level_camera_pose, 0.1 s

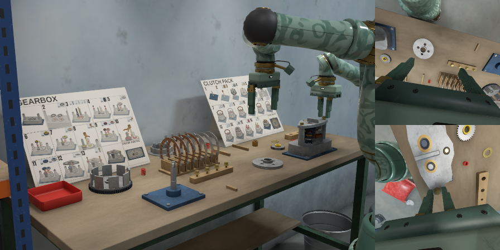R 547 323 1633, 0 100 -1, -66 1 75, 22. L 251 248 1361, -1 100 0, -74 0 -67, 110. Base. Camera 466, 0 22 98, 100 0 0
R637581658500600499434501575022 L563562590499600500426500433110 B500500500

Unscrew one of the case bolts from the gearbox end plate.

R637581658500600499437501578027
